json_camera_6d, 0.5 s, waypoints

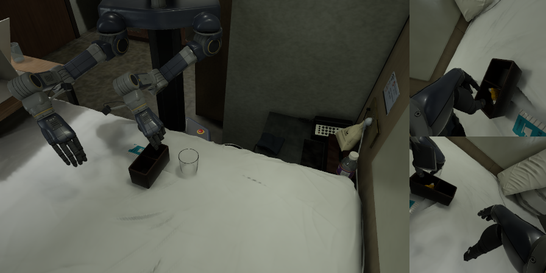R -433 47 908, -1 73 68, 76 45 -47, 96, tips 15 -10 124, 21 104 125, 4 103 126, -12 104 122, -28 102 103. L -191 28 1029, 14 66 74, -56 -57 60, 13, tips 15 -27 125, 15 -66 126, 7 -44 75, -10 -40 66, -21 -39 60. Base. Camera 1481, 1 -73 -68
{"right": {"position": [-0.433, 0.047, 0.908], "rotation": [0.649, -0.513, 0.562, 0.761, 0.451, -0.467], "gripper": 0.096, "thumb": [0.015, -0.010, 0.124], "index": [0.021, 0.104, 0.125], "middle": [0.004, 0.103, 0.126], "ring": [-0.012, 0.104, 0.122], "little": [-0.028, 0.102, 0.103]}, "left": {"position": [-0.191, 0.028, 1.029], "rotation": [-0.817, 0.498, -0.292, -0.561, -0.566, 0.604], "gripper": 0.013, "thumb": [0.015, -0.027, 0.125], "index": [0.015, -0.066, 0.126], "middle": [0.007, -0.044, 0.075], "ring": [-0.010, -0.040, 0.066], "little": [-0.021, -0.039, 0.060]}, "base": [0.000, 0.000, 0.000]}

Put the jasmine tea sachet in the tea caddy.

{"right": {"position": [-0.395, 0.045, 0.921], "rotation": [0.649, -0.513, 0.562, 0.761, 0.451, -0.467], "gripper": 0.096, "thumb": [0.015, -0.010, 0.124], "index": [0.021, 0.104, 0.125], "middle": [0.004, 0.104, 0.126], "ring": [-0.012, 0.104, 0.122], "little": [-0.028, 0.102, 0.103]}, "left": {"position": [-0.149, -0.002, 1.017], "rotation": [-0.822, 0.492, -0.288, -0.554, -0.569, 0.608], "gripper": 0.013, "thumb": [0.015, -0.027, 0.125], "index": [0.015, -0.066, 0.126], "middle": [0.007, -0.044, 0.075], "ring": [-0.010, -0.040, 0.066], "little": [-0.021, -0.039, 0.059]}, "base": [0.000, 0.000, -0.001]}
